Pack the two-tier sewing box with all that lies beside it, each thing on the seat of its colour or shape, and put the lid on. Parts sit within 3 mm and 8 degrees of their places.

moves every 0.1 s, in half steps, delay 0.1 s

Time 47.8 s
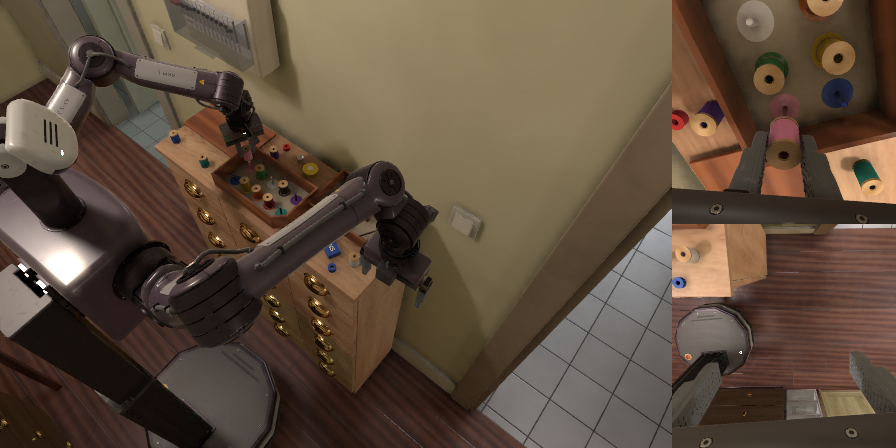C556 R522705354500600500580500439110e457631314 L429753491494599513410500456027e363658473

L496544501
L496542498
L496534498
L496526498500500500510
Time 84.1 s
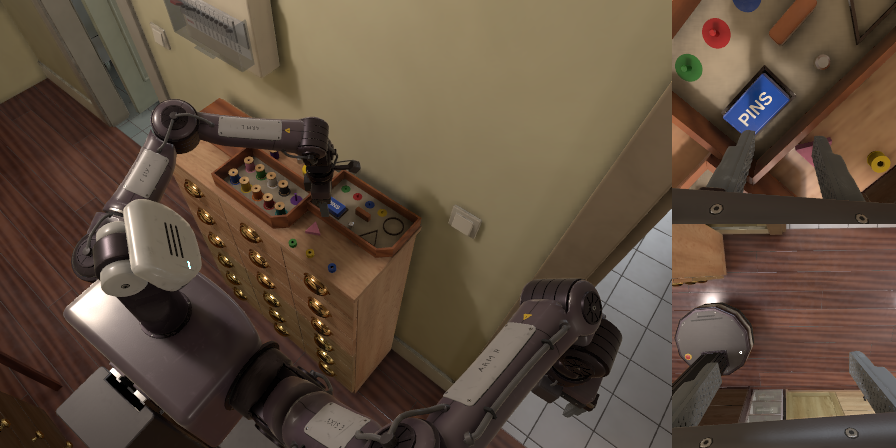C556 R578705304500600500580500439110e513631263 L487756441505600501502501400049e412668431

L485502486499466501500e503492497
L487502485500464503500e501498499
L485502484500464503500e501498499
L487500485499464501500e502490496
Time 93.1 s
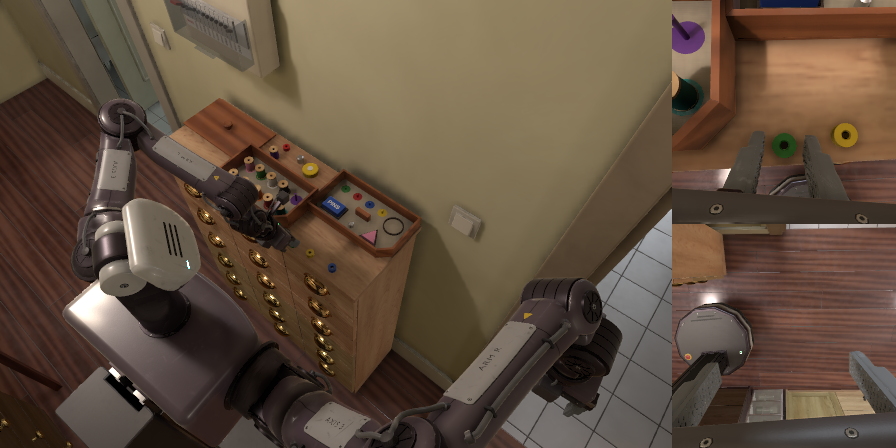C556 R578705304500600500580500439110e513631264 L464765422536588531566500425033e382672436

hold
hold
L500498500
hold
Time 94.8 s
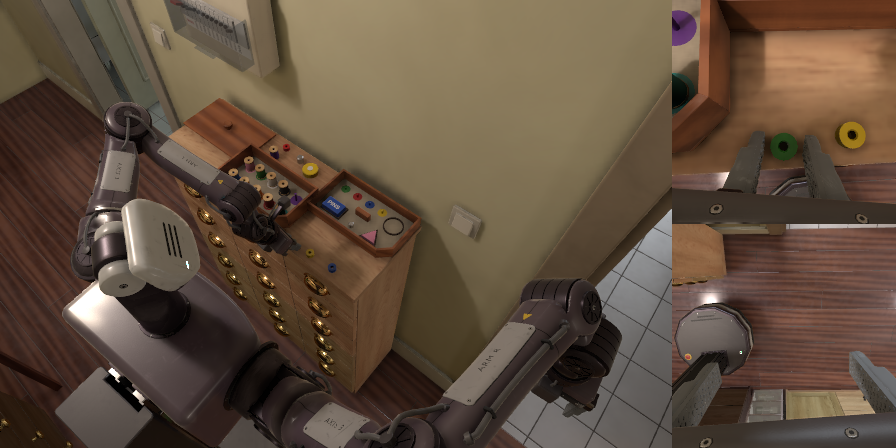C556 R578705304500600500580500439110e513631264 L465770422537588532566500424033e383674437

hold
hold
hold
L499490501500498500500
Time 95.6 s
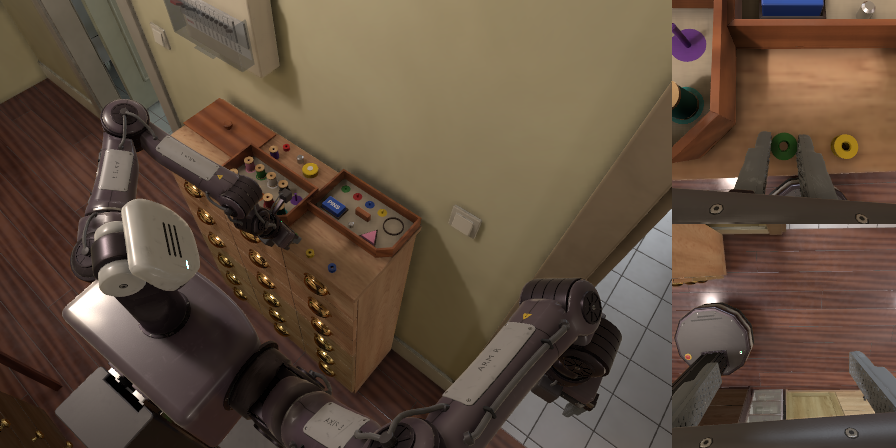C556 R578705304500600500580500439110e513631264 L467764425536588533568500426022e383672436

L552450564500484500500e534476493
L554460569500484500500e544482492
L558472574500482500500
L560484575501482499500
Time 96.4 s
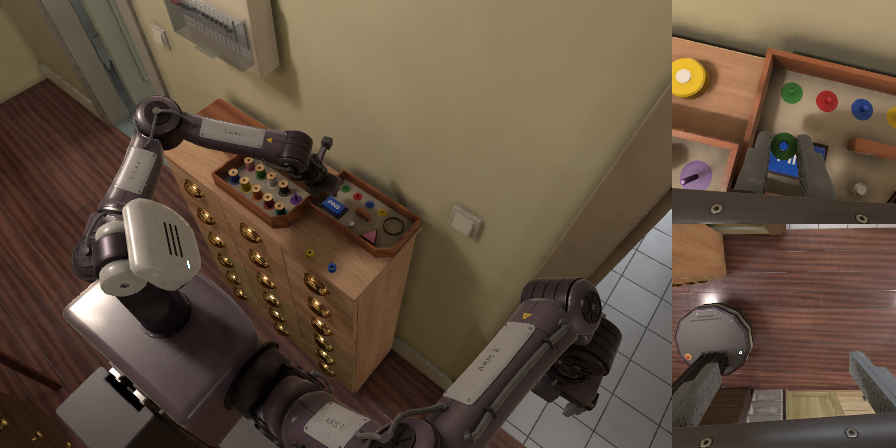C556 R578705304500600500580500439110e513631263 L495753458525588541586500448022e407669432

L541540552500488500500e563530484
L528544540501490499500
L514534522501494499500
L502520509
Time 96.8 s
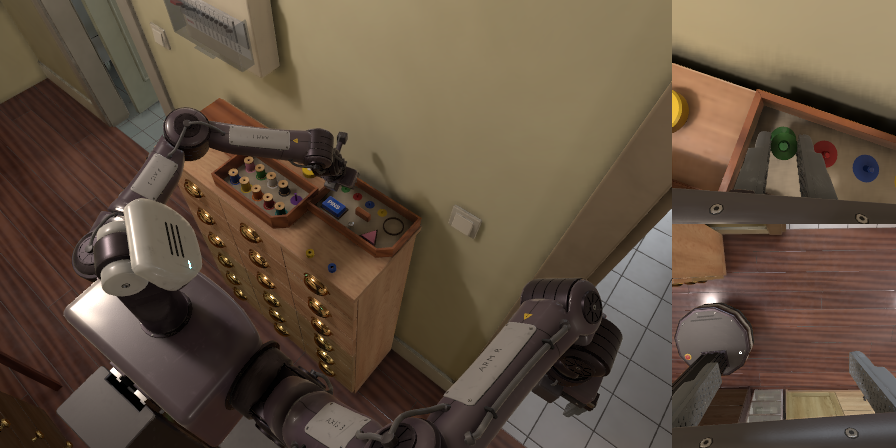C556 R578705304500600500580500439110e513631263 L502761467522588543589500455022e417675430

hold
L494500500
hold
hold
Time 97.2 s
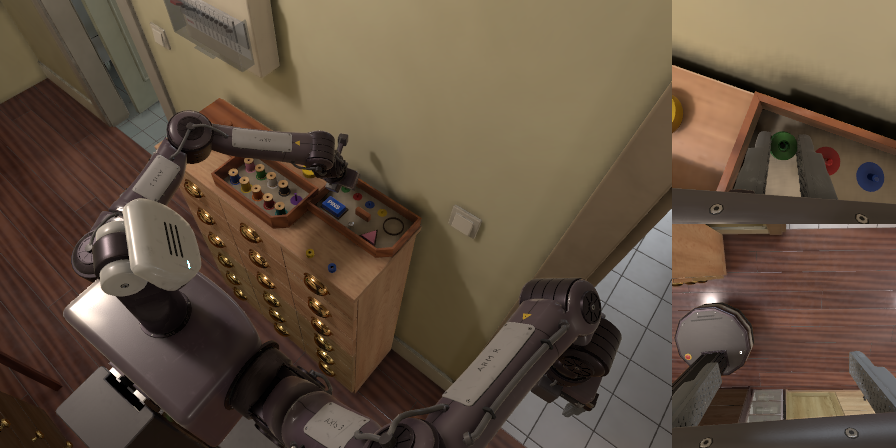C556 R578705304500600500580500439110e513631263 L502762467522588543589500455022e417675430

L497504500
L496508498
L496516498
L496520498500500500510
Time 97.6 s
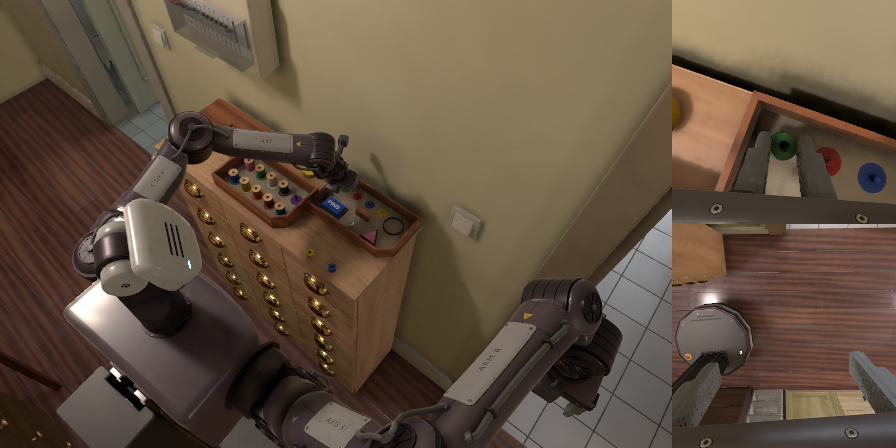C556 R578705304500600500580500439110e513631263 L502765467522588543589500455022e418677430

L497514497500500500509
hold
hold
hold
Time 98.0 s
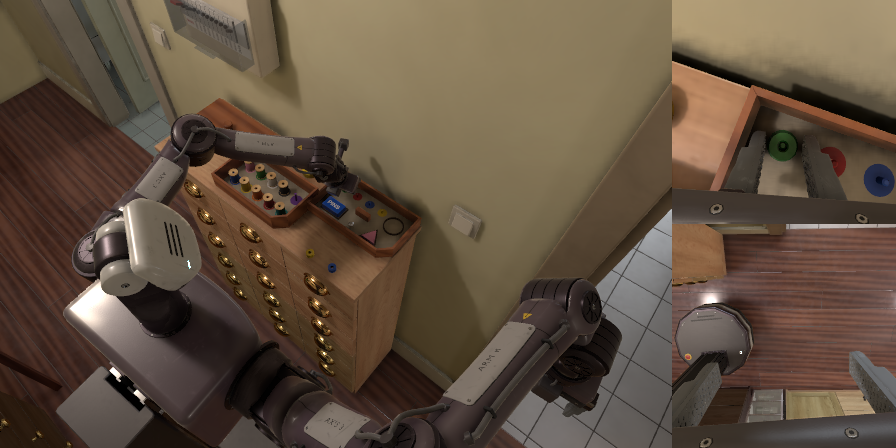C556 R578705304500600500580500439110e513631263 L502767467521588543589500455031e418678430

hold
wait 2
L497484500
L496468501
L488448505499502499500
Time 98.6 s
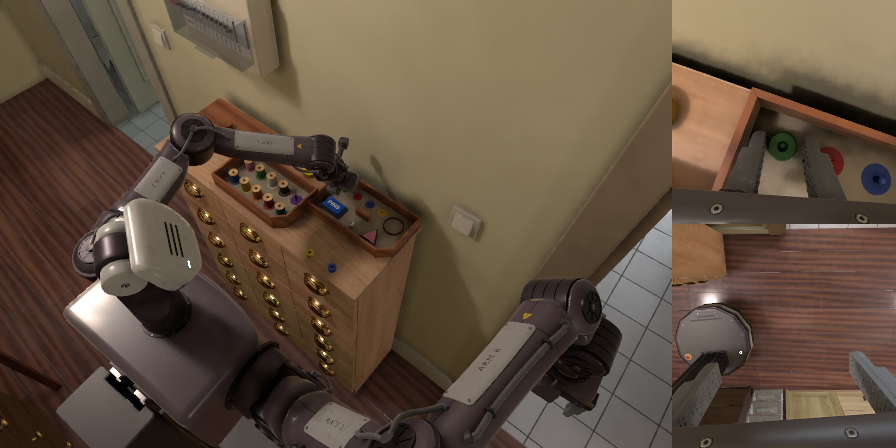C556 R578705304500600500580500439110e513631263 L502764467521588543589500455031e418677430

L477440510497504500507
L458452525494508503500
L439476536493512504500
L424494547493514504500
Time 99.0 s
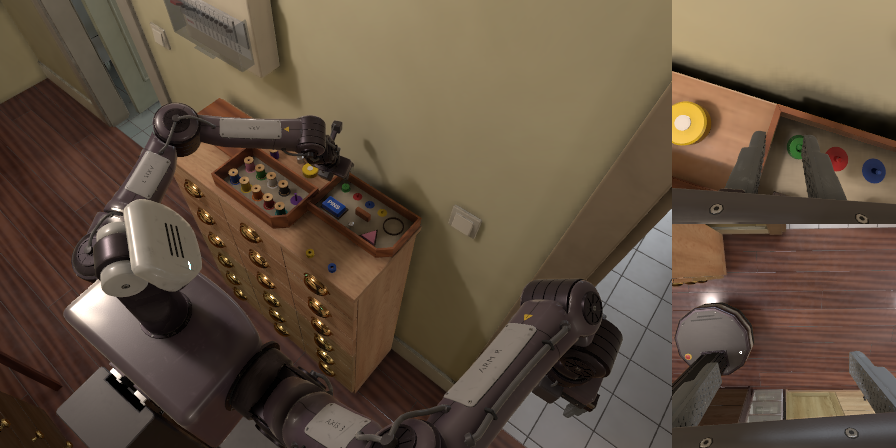C556 R578705304500600500580500439110e513631263 L496754471523589540587500451032e411671432

L416504554491516505500e443494514
L415506555491516505500
L416504554493518507500
L415504552493518507500
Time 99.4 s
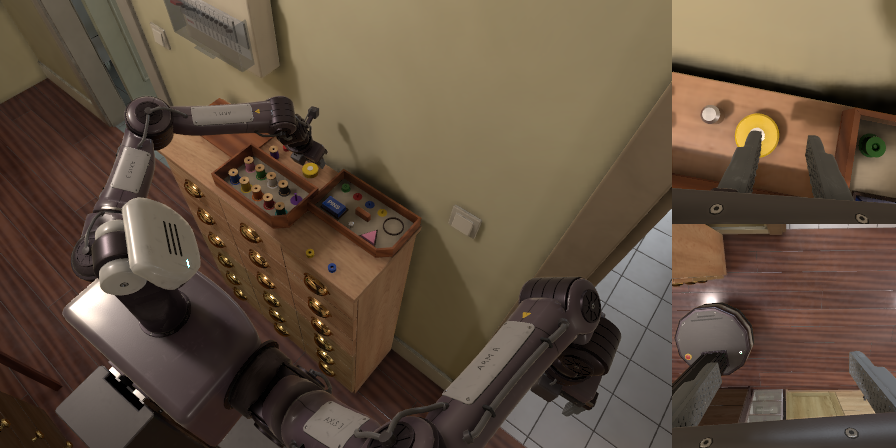C556 R578705304500600500580500439110e513631263 L476755485523593530579500439038e394670435

L415504552493516507500
L414506553493516507500
L415506552493516507500
L422508548493514507500
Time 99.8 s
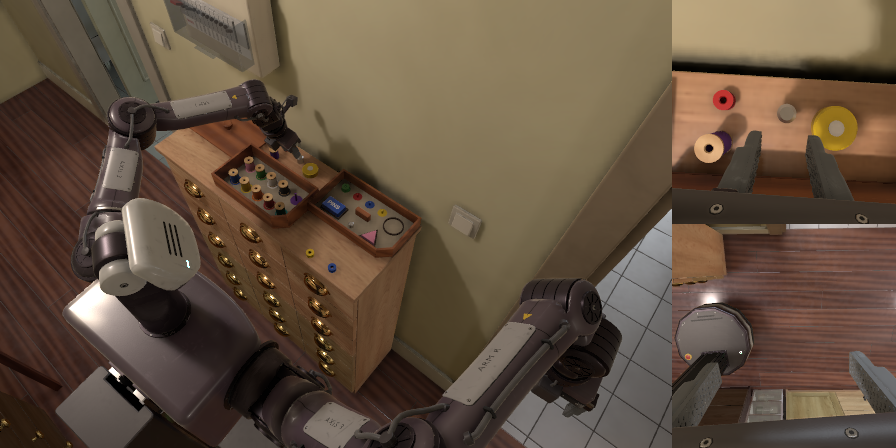C556 R578705304500600500580500439110e513631263 L460756495522595523572500430038e387671436

L434512540494512505500e501518504
L456512526497510503500
L474510513500506503500
L487504504500502503500
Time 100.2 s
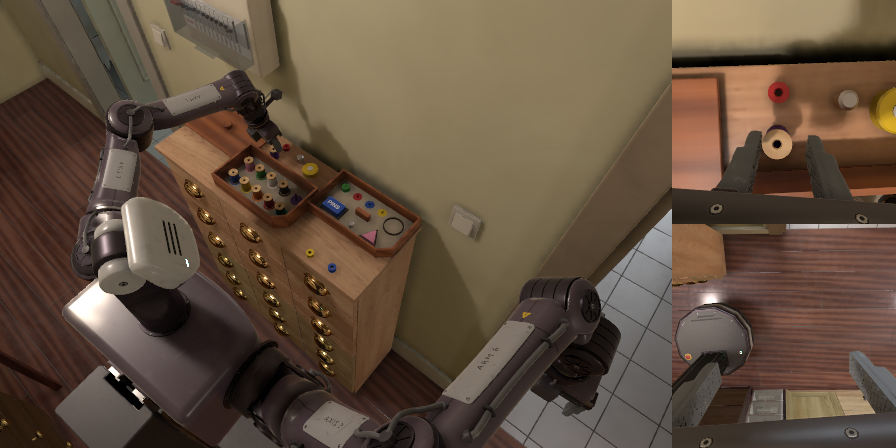C556 R578705304500600500580500439110e513631263 L448759504520596517565500424038e384673437

hold
hold
hold
hold
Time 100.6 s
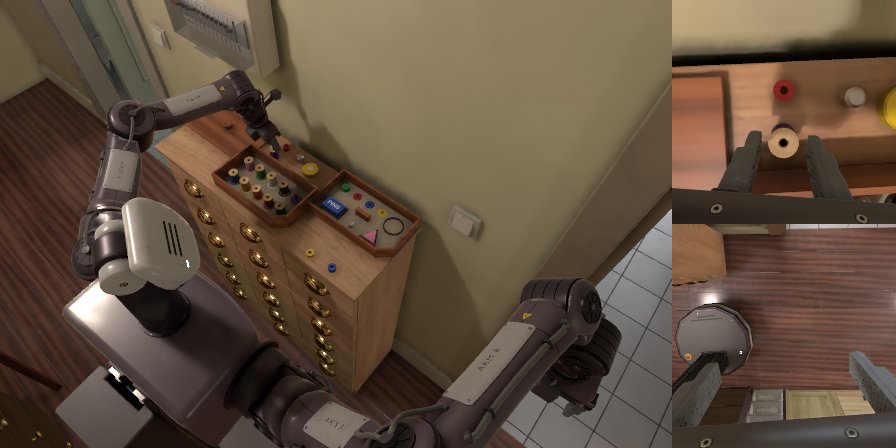C556 R578705304500600500580500439110e513631263 L447759504519597517565500424038e385673437

hold
L497516500
L497530500
L497532497
L499524499
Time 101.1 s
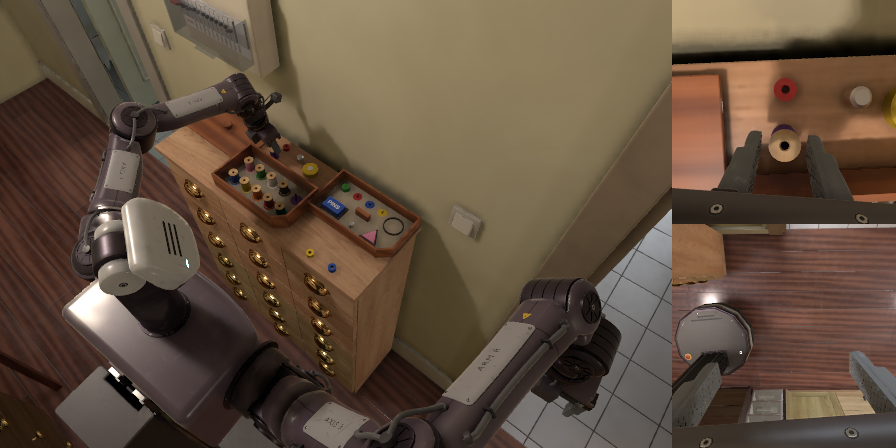C556 R578705304500600500580500439110e513631263 L447764504519597517565500424038e385676437

L497514497
hold
hold
L497498497500500500485
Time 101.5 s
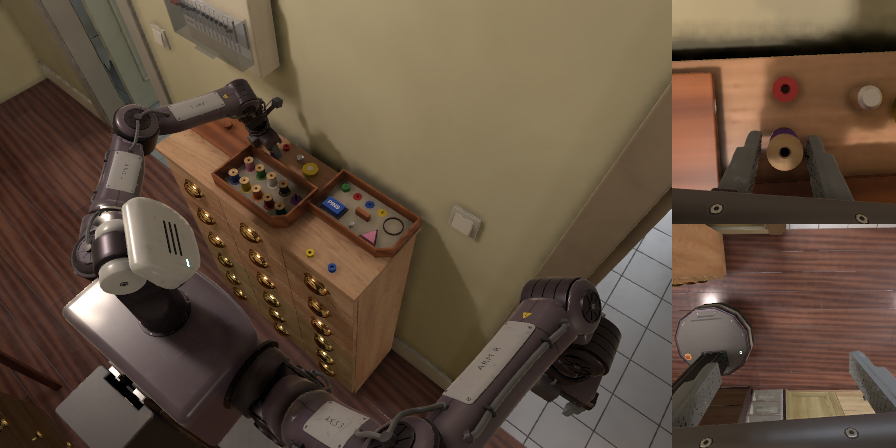C556 R578705304500600500580500439110e513631263 L447766504519597517565500424038e386677437

hold
hold
hold
L497496500
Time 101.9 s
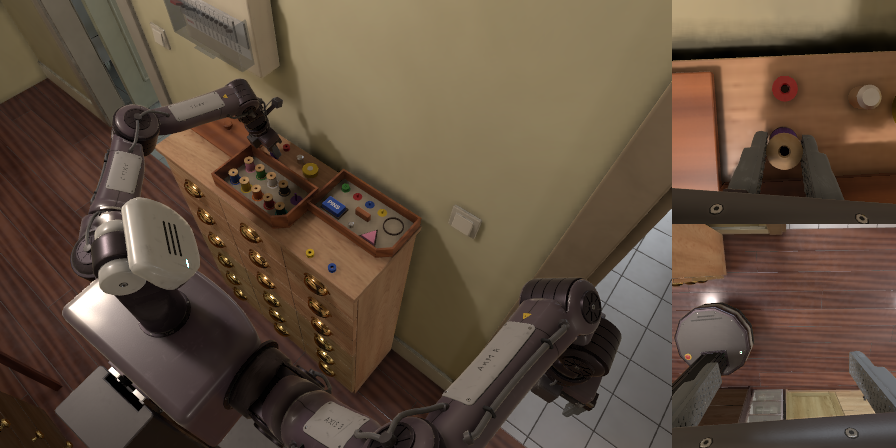C556 R578705304500600500580500439110e513631263 L447766504519597517565500424026e386677437

L497484497
L499468496
L499442493
L501424489500498500500
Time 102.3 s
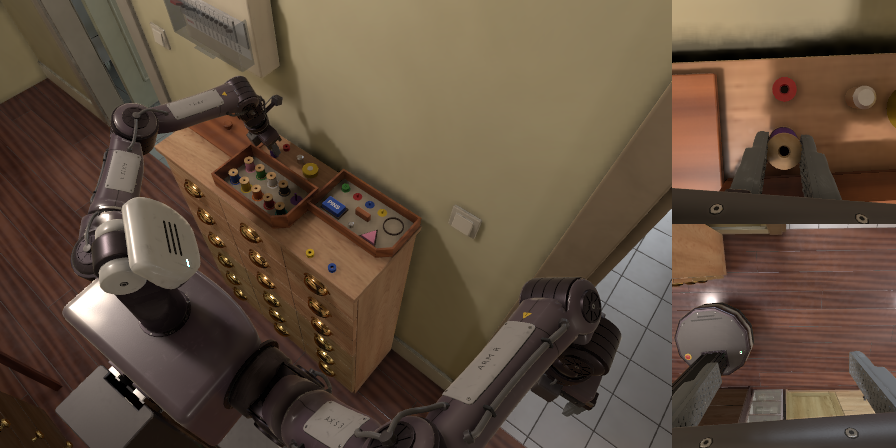C556 R578705304500600500580500439110e513631263 L447763504519597517565500424025e385675437

L507432472500494500500
L517452450500492500500
L525472429500490500500
L533486414500486500500
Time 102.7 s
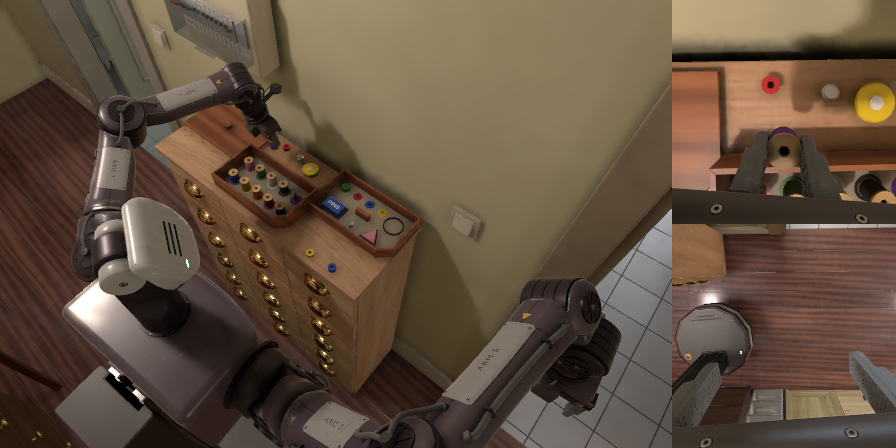C556 R578705304500600500580500439110e513631263 L450749498519597518568500427025e381669436

L535492407500484500500
L536490406499484499500e506490497
L535492407499484499500e516486497
L535494410500486500500
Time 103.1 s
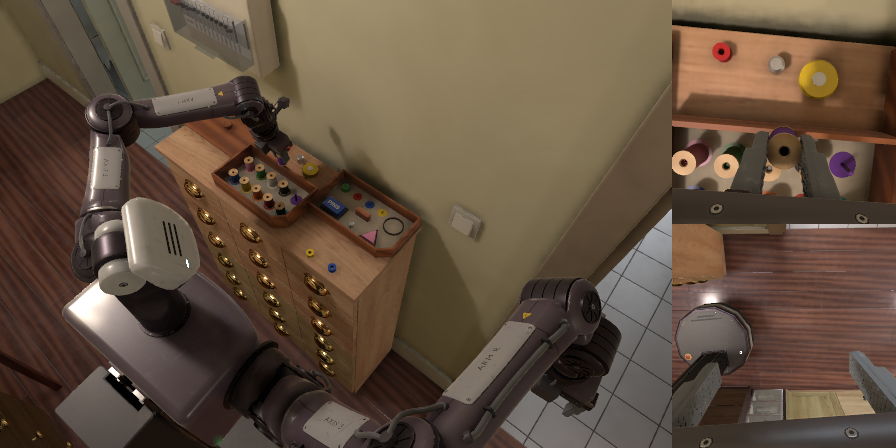C556 R578705304500600500580500439110e513631263 L458747478517597520576500435025e379667435

L528506424500488500500
L522520440499490501500
L512526462497494500500
L504522483
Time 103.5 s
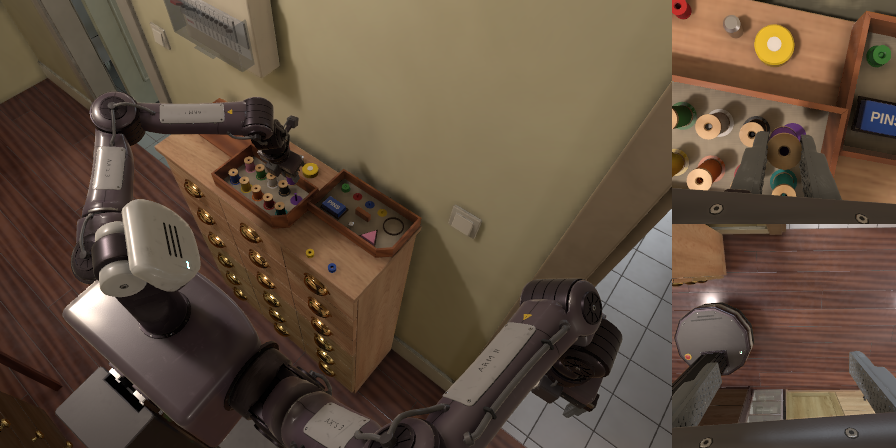C556 R578705304500600500580500439110e513631264 L465748461515597522582500443025e383666435

L497512494
hold
hold
hold
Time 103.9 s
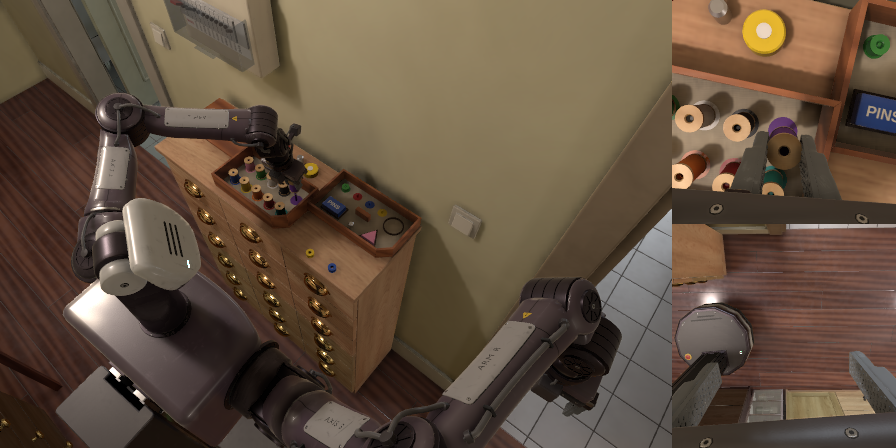C556 R578705304500600500580500439110e513631263 L466751459515597521582500443025e384667435

L497520500
L497540500
L497546500500498500500
L499540501
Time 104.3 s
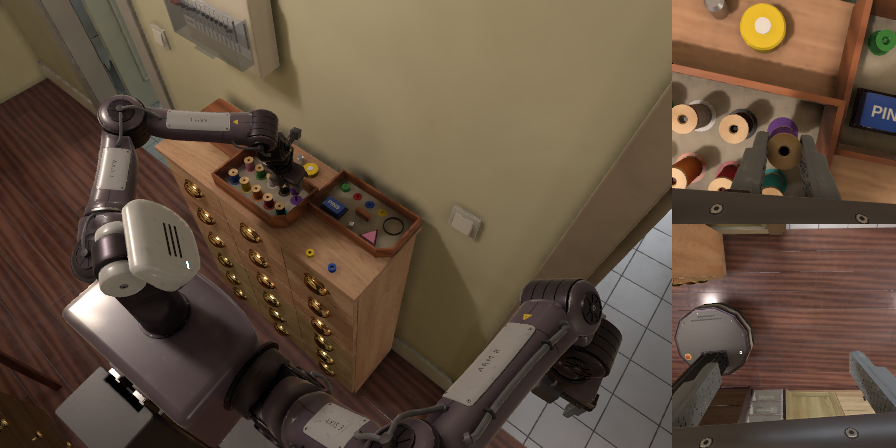C556 R578705304500600500580500439110e513631263 L466757459515597521583500444025e385670436

L497534500
L496524498501500499512
L496512498
hold
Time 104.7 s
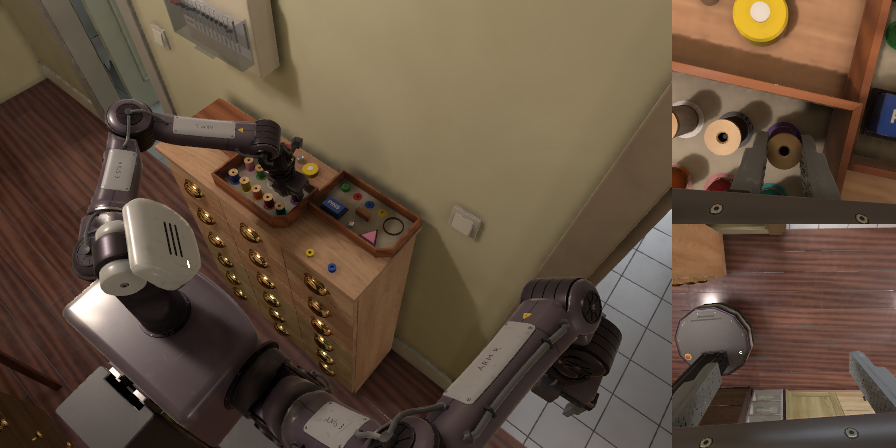C556 R578705304500600500580500439110e513631263 L466764459515597521583500444025e385673436

hold
hold
hold
hold
hold
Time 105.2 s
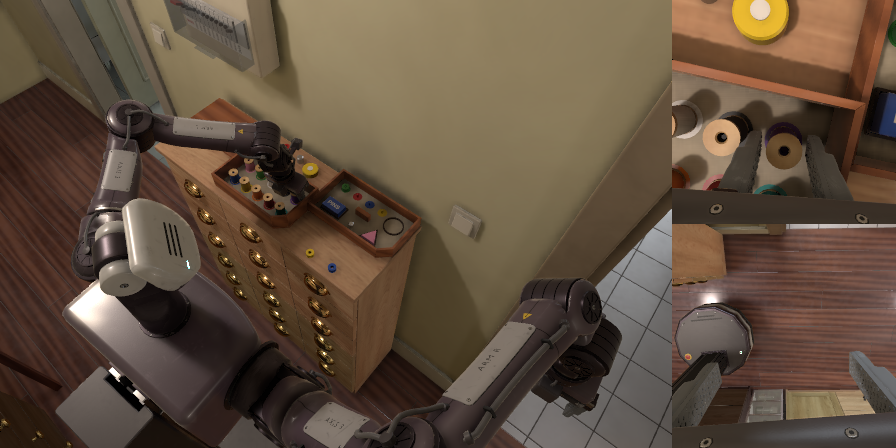C556 R578705304500600500580500439110e513631263 L466764459515597522583500444037e385673437

L496486498
L497468497
L499450490500498500500e500474494
L501440480501494499495e503468492
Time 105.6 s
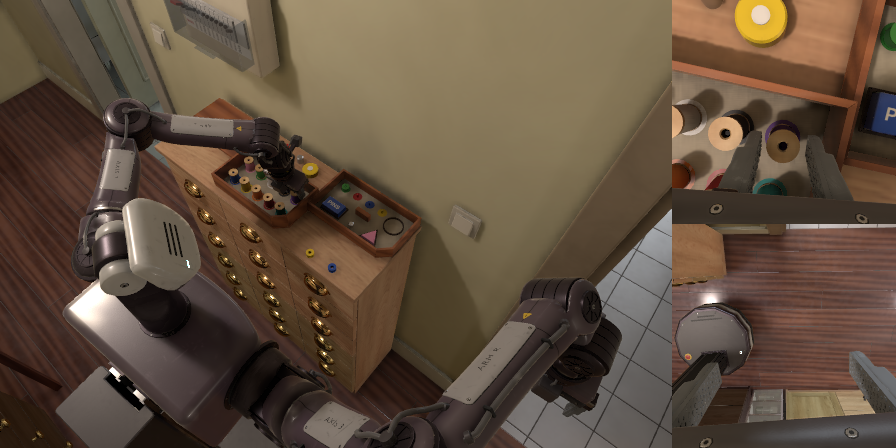C556 R578705304500600500580500439110e513631263 L466760458515597521583500444037e385672436

L507454456506486497500
L513474434509478495500
L519490419512474495500
L520498412512472495500e569466484
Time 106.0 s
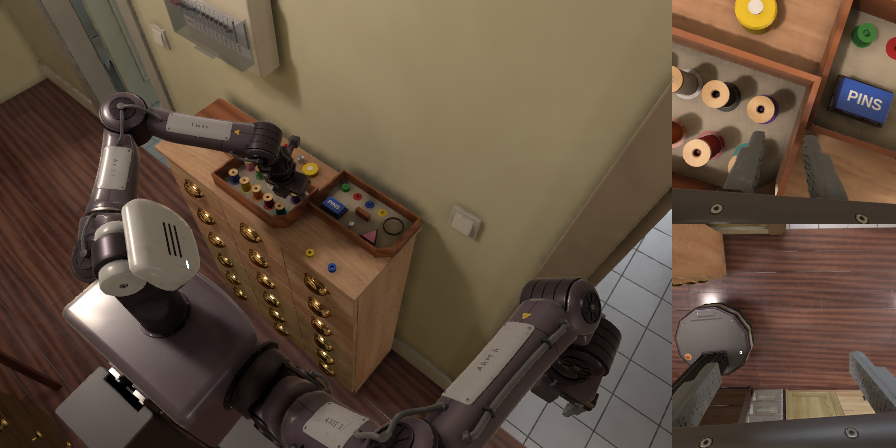C556 R578705304500600500580500439110e513631264 L469751445514594530591500458032e389666435

L519504413512470495500e587450471
L517510417512472495500e594450461
L513526419511472498500e604468455
L511538423511472498500e612482445
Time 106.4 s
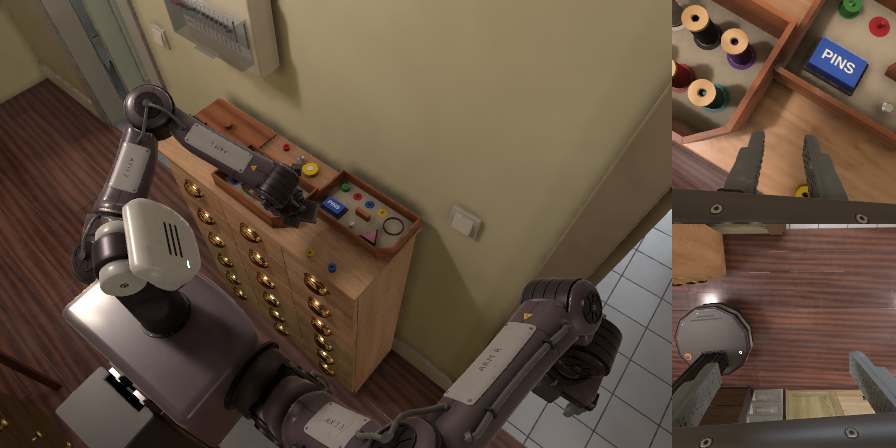C556 R578705304500600500580500439110e513631263 L474754426509591541598500478032e410656426

L512542433509476498500e605494443
L510540445507482499500e588500445
L502534466504488499500e559506461
L498524486e528514486
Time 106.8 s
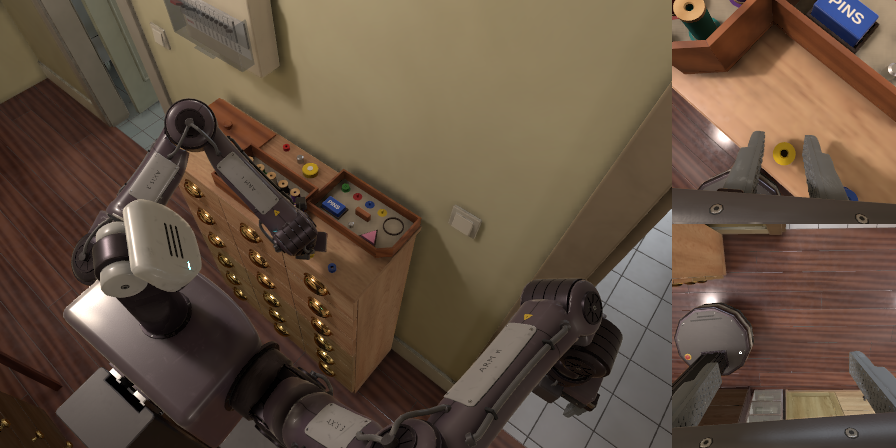C556 R578705304500600500580500439110e513631263 L476763414503588548600500492032e429655415

L496512496e511510498
Le506504497
hold
L499498499
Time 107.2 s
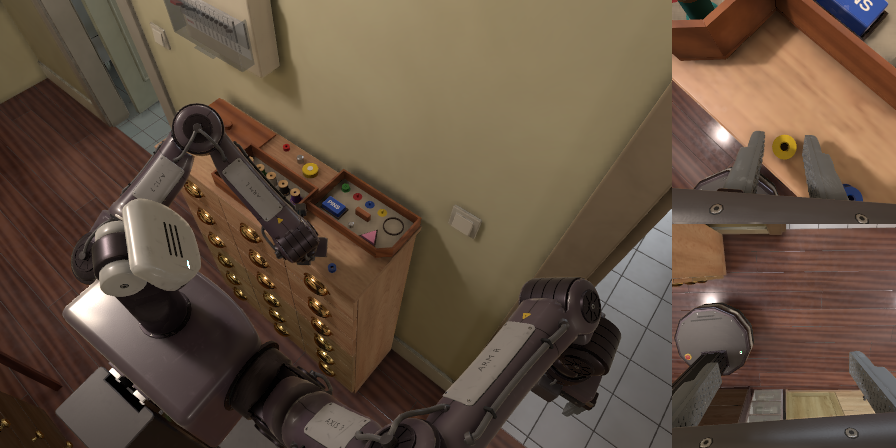C556 R578704304500600500580500439110e513631263 L476765414504588548600500493032e430656415

hold
hold
L497510500
L497520500501500499500
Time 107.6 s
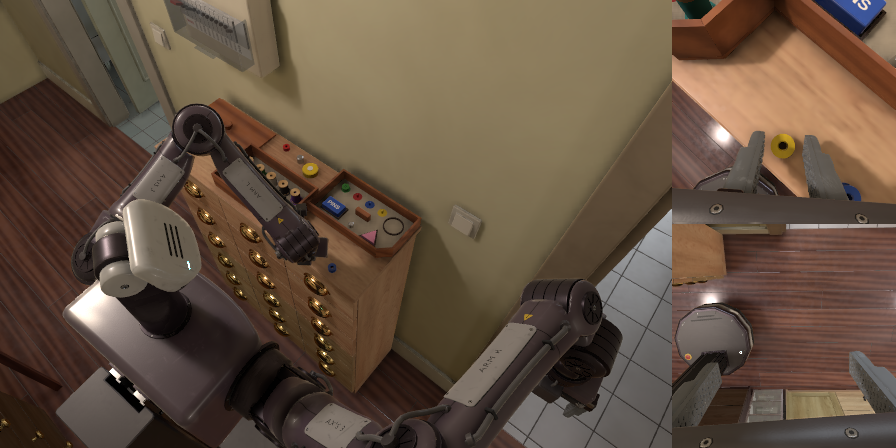C556 R578705304500600500580500439110e513631263 L476765414504588547600500492032e430656415

L497520500
L497516500
hold
hold
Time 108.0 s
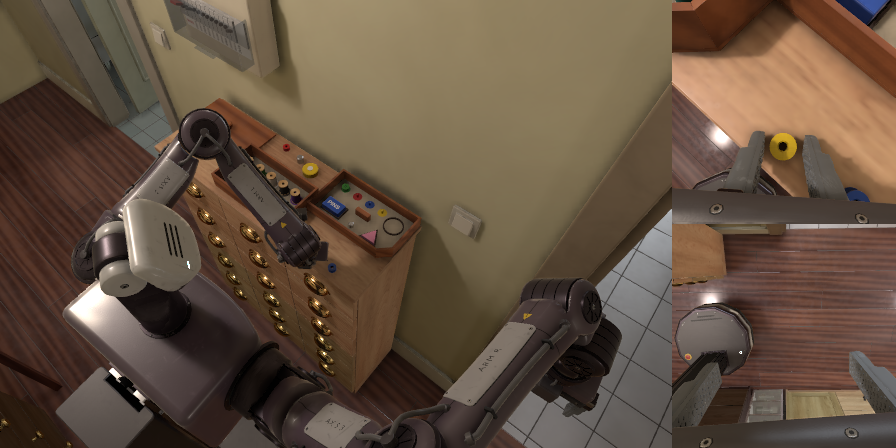C556 R578705304500600500580500439110e513631263 L476770414504588548600500492032e432659415

L497498500500500500485
hold
hold
hold
hold
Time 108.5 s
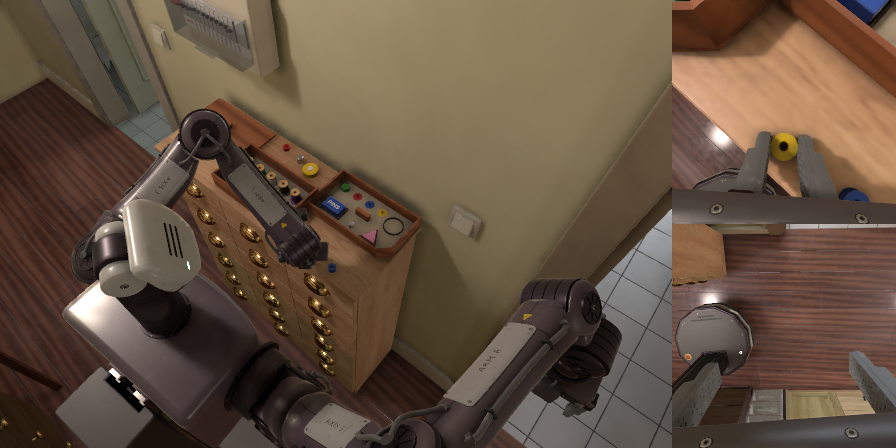C556 R578705304500600500580500439110e513631263 L477769414504588548600500492022e432659415

hold
L497496500
L499484501
L504470504
L526458517500504500500
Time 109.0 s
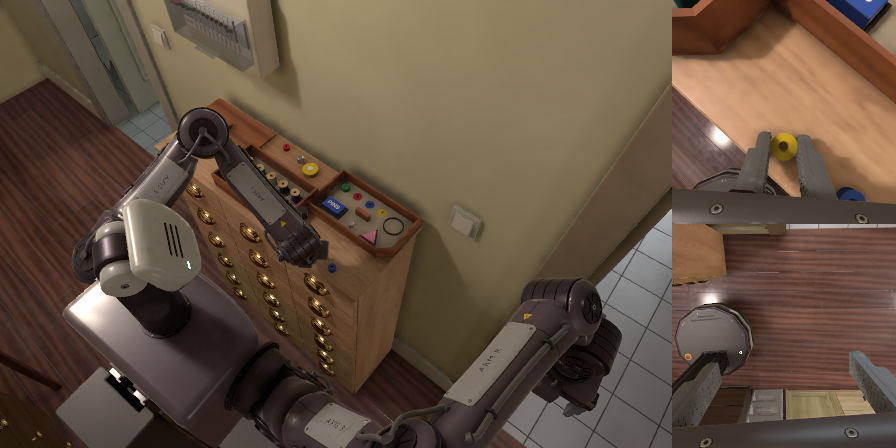C556 R578705304500600500580500439110e513631263 L477766414504588548600500492022e431657415

L548450532500508500500
L563448540500510500500
L570452545500510500500
L574468546500512500500e515498484
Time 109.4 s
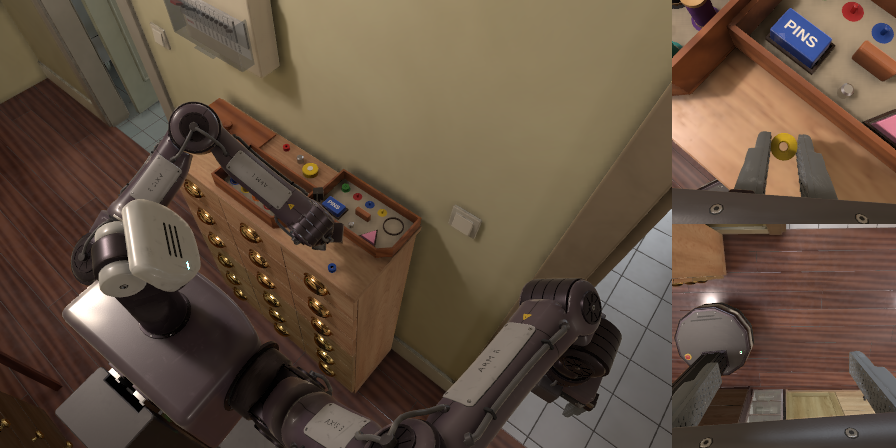C556 R578705304500600500580500439110e513631263 L489757421506588548599500487022e429654414

L574488546501512499500e526510482
L578498548500512497500e535524482
L582504553500514497500e540538485
L585508553501514499500e543560491
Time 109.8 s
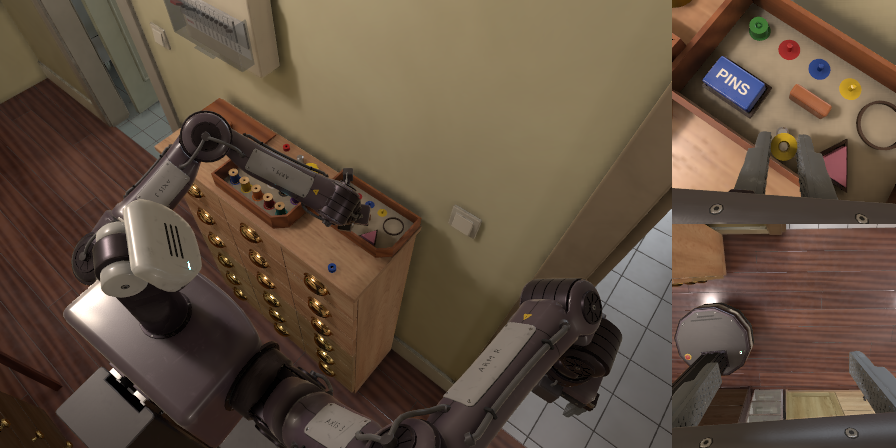C556 R578705304500600500580500439110e513631263 L507754432511588546597500478022e434656410

L581514551501512499500e543578494
L568524543500510497500e543576485
L553528535501510499500e538570479
L531526520e529558482
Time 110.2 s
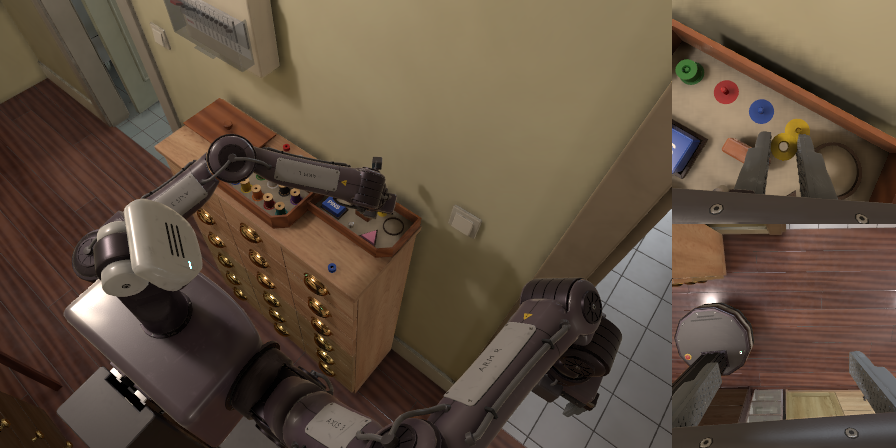C556 R578705304500600500580500439110e513631263 L526759444515588546595500468022e445673407

L511522506e516540488
L500512500
hold
L494500500
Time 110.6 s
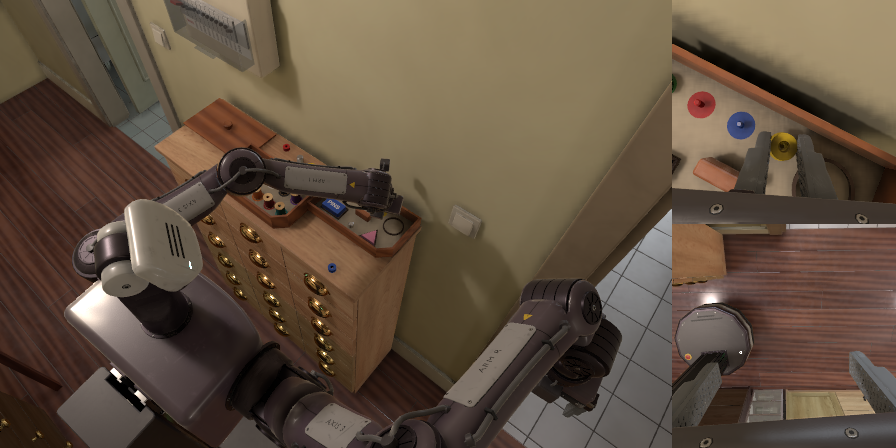C556 R578705304500600500580500439110e513631263 L528762445516587546595500467022e446677406

hold
hold
hold
hold
L493498498
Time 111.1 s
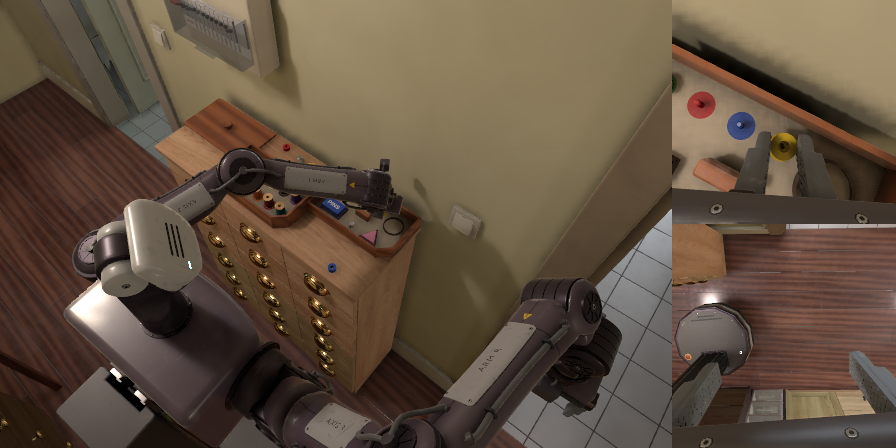C556 R578705304500600500580500439110e513631263 L528763445516587546595500468022e446678406

hold
hold
hold
L496502498
L496508498e501518499
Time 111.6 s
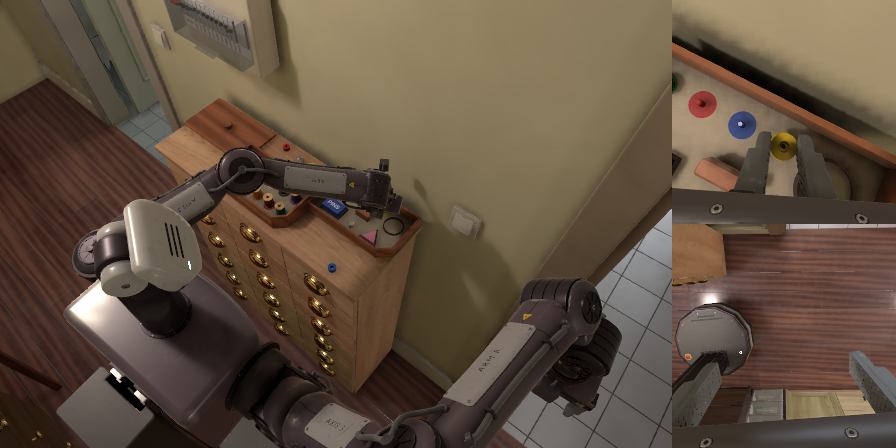C556 R578705304500600500580500439110e513631263 L528762445516587546595500468022e446677406

L496516498e504528499
L494520500499500499510e503532503
L494516500499502501507
L494504500500500500500
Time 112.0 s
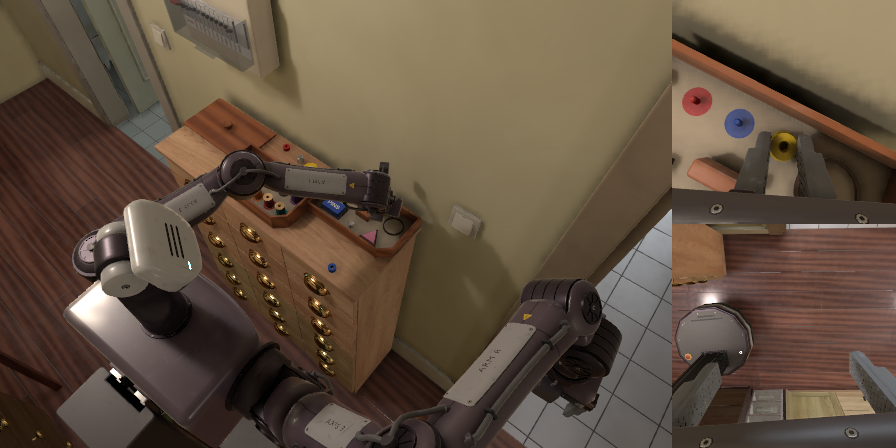C556 R578705304500600500580500439110e513631263 L528766445516588546595500467022e446681408

hold
hold
hold
hold
